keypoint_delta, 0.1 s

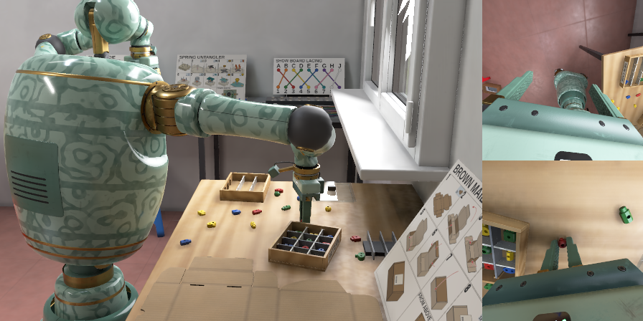R 163 560 1305, -1 100 0, -13 0 99, 16. L -330 291 1756, 0 100 0, 85 0 -53, 110. Base. Camera 574, 0 29 96, 100 1 0

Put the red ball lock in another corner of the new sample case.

R499490501500501504501501495 B500500500
